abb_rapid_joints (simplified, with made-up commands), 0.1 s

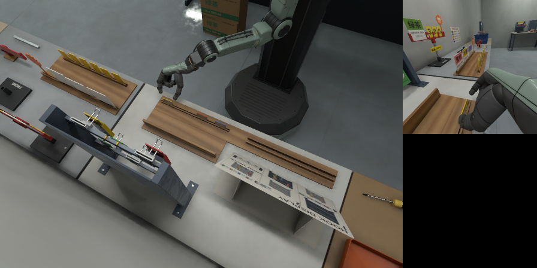R joints 29 -1 104 -17 -53 75, 576 -299 68, 65 2 -76, 6 -100 2, 36, tips 20 18 148, 19 94 150, 8 52 90, -13 48 80. Torso joints 608. Base. Camera 972 217 997, -30 -28 -91, -53 85 -8
MoveAbsJ [29.3,-0.7,103.9,-17.4,-52.5,75.2], v10, fine, tool0;
g_MoveTo 36.5;
Set_thumb [19.6,17.8,148.3];
Set_index [19.2,94.4,149.6];
Set_middle [8.1,52.4,89.7];
Set_ring [-13.3,48.2,79.6];
Set_torso [608.5];
Set_base [0.0,0.0,0.0];

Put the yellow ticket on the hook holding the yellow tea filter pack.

MoveAbsJ [29.3,-0.9,103.8,-17.5,-52.4,75.4], v30, fine, tool0;
g_MoveTo 36.8;
Set_index [19.3,94.6,149.6];
Set_middle [8.1,52.4,89.8];
Set_ring [-13.3,48.1,79.8];
Set_base [0.1,0.0,0.0];
